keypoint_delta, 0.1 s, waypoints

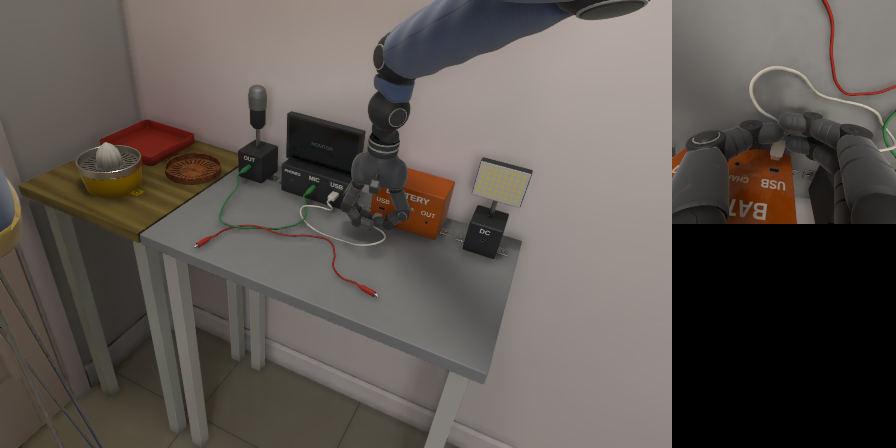R 123 580 847, 0 100 4, -96 -1 27, 0, tips 0 -12 157, 15 3 157, -15 12 160. Base. Camera 1415, 5 57 82, 100 -8 0

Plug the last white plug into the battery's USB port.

R502500506500500500500500500t500513491i500493496m500484492 B500501500
